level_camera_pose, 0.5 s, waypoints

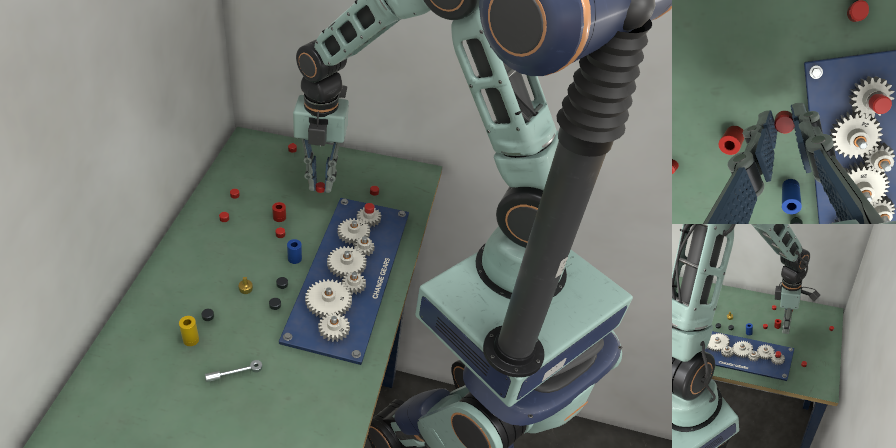R -16 905 1049, 0 100 1, 99 1 -15, 19. Camera 992, 1 70 71, 100 -2 0
R496726512500600501599501485019

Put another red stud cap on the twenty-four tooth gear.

R512727495501600500598499521000
